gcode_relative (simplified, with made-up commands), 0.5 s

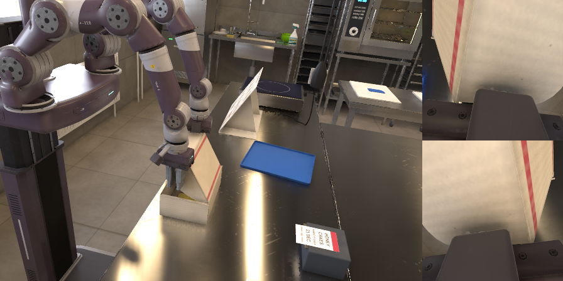R 455 -125 136, 1 4 -100, 99 -12 0, 20. L 454 116 135, 1 -4 -100, -99 -12 0, 20. Base. Camera 683 -878 691, -15 88 -46, 97 22 9

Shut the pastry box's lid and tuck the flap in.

T1 G91 G1 X-17.1 Y-1.1 Z-15.7 A-0.3 B0.0 C3.0 S20.0
T2 G91 G1 X-17.6 Y2.3 Z-14.4 A-0.1 B-0.2 C-3.0 S19.8
